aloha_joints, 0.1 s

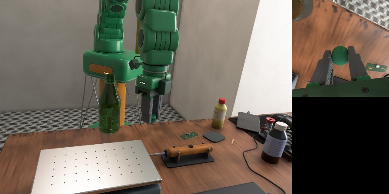R joints -48 19 2 15 -2 20 -34, 563 532 64, 0 0 -100, -98 18 0, 30. Camera 1068 755 330, -84 -41 -36, -46 88 8
[-0.837, 0.335, 0.029, 0.269, -0.031, 0.352, -0.589, 0.32]

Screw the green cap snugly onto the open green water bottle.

[-0.838, 0.313, 0.035, 0.260, -0.040, 0.386, -0.883, 0.00]
